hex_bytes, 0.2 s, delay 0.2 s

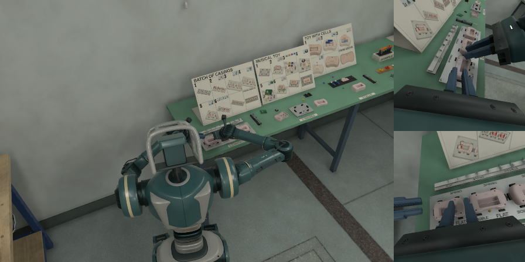R 43 1366 1417, -30 71 64, 92 4 40, 22. L -47 1350 1393, 72 56 41, 49 1 -87, 12. Base. Camera 2242, -4 68 73, 100 6 0

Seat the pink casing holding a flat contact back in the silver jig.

800800800800800800CC07FC7FD80B800800800E44800800800
